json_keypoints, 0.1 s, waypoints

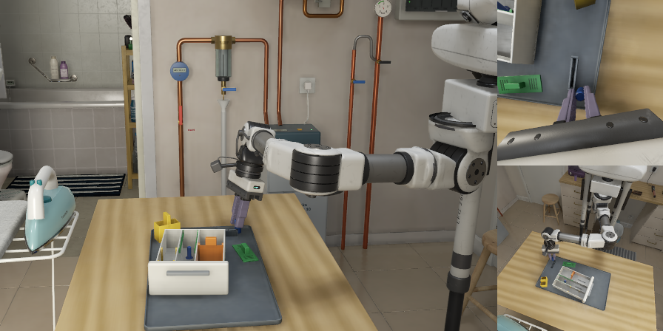R 694 -226 35, 21 7 -97, 34 -94 0, 16. Camera 850 1208 604, -12 -95 -28, -99 12 1
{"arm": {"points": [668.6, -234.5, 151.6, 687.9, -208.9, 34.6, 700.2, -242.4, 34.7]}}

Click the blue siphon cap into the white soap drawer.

{"arm": {"points": [671.9, -230.3, 177.1, 692.4, -208.3, 60.1, 702.1, -234.7, 60.2]}}
